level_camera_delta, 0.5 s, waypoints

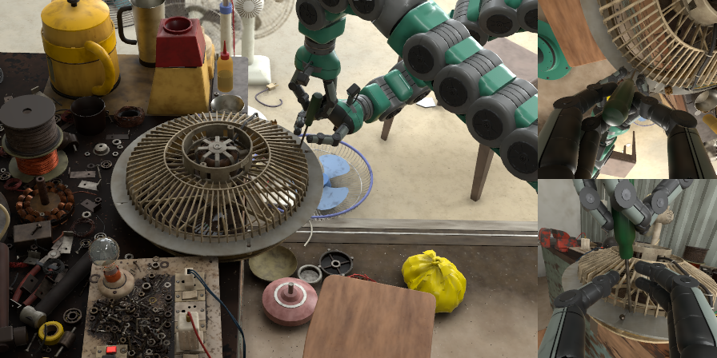R 108 1044 1292, -75 -9 -65, -63 -19 76, 18, tips 0 -18 145, 12 17 147, -12 17 147. L 116 977 1290, -2 100 2, -87 -3 48, 1, tips 0 12 143, 12 -19 146, -12 6 141. Camera 1163, 2 67 74, 100 -3 0

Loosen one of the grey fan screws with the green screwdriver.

R499499499500500500492t500504500i500495500m500494500 L500500500500500500499t500480490i500526488m500508495
